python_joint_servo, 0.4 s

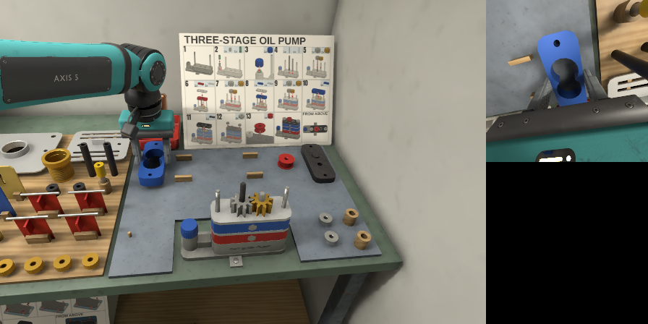R joints -22 1 106 0 72 -29, 617 224 36, 0 0 -100, -78 63 0, 56. Camera 337 -333 512, 57 53 -63, 71 -70 5
arm.servo_j([-0.383, 0.026, 1.852, 0.001, 1.261, -0.511])
arm.gripper.move(0.056)

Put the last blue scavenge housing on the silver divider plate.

arm.servo_j([-0.301, -0.018, 1.754, 0.002, 1.405, -0.337])
arm.gripper.move(0.045)
